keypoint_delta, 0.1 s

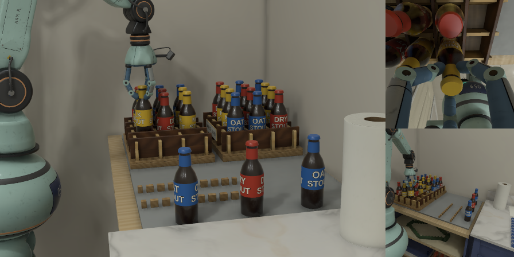R -160 309 1621, 0 100 -2, -34 -1 -94, 19, tips 0 -16 145, 16 10 145, -15 9 146. Base. Camera 511, -1 25 97, 100 3 0

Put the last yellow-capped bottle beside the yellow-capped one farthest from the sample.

R499518500502499506498499496t500530480i465479470m535479469 B500500500
